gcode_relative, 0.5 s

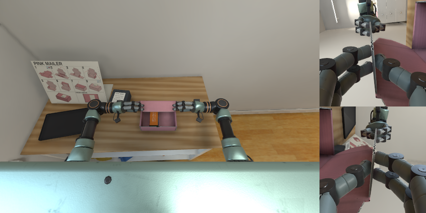R 439 -84 207, 0 100 -4, -16 4 99, 0, tips 0 -8 145, 12 9 146, -12 5 146. L 438 100 208, 2 -100 -4, 15 4 -99, 0, tips 0 9 145, 12 -8 147, -12 -5 146. Base. Head 0 60. Camera 119 0 770, 50 0 -86, 0 -100 0

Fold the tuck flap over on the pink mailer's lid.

T1 G91 G1 X-7.0 Y0.2 Z-32.0 A-5.4 B-37.0 C-2.2 S0.0
T2 G91 G1 X-7.1 Y-0.8 Z-32.7 A5.9 B-37.0 C2.1 S0.6
